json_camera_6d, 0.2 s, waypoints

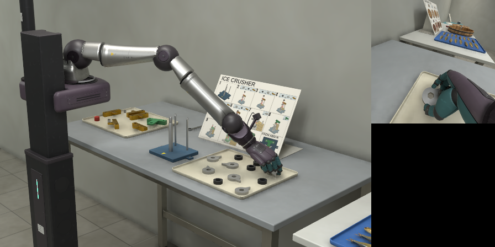R 324 173 2112, 33 76 56, 68 22 -70, 27, tips 16 17 124, 16 75 125, 6 44 72, -10 40 64, -21 39 58. Base. Camera 813, 0 -95 -30
{"arm": {"position": [0.324, 0.173, 2.112], "rotation": [0.655, -0.613, 0.442, 0.681, 0.224, -0.697], "gripper": 0.027, "thumb": [0.016, 0.017, 0.124], "index": [0.016, 0.075, 0.125], "middle": [0.006, 0.044, 0.072], "ring": [-0.010, 0.040, 0.064], "little": [-0.021, 0.039, 0.058]}, "base": [0.000, 0.000, 0.000]}

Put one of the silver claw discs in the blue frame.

{"arm": {"position": [0.322, 0.174, 2.113], "rotation": [0.656, -0.611, 0.443, 0.682, 0.229, -0.695], "gripper": 0.011, "thumb": [0.016, 0.033, 0.121], "index": [0.017, 0.059, 0.122], "middle": [0.006, 0.044, 0.069], "ring": [-0.010, 0.040, 0.061], "little": [-0.020, 0.040, 0.055]}, "base": [0.000, 0.000, 0.000]}
